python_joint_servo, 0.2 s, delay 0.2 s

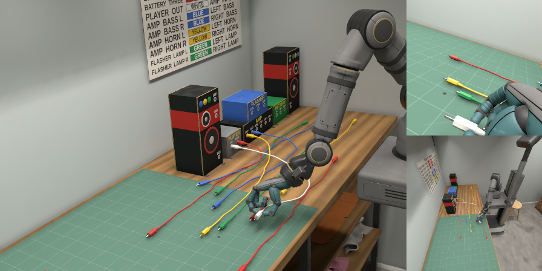R joints -51 35 4 123 33 -30 26, 354 380 36, 2 53 -85, 100 2 3, 3, tips 15 27 90, 15 48 92, 6 37 54. Torso joints 547. Base. Camera -164 1314 664, 54 -76 -35, -83 -56 -7
arm.servo_j([-0.892, 0.619, 0.071, 2.147, 0.572, -0.529, 0.462])
arm.gripper.move(0.003)
arm.move_thumb(0.015, 0.027, 0.090)
arm.move_index(0.015, 0.048, 0.092)
arm.move_middle(0.006, 0.037, 0.054)
torso.move(0.547)
base.move(0.000, 0.000, 0.000)

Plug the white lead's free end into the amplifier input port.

arm.servo_j([-0.899, 0.571, 0.063, 2.164, 0.597, -0.499, 0.439])
arm.gripper.move(0.000)
arm.move_thumb(0.015, 0.031, 0.089)
arm.move_index(0.015, 0.044, 0.090)
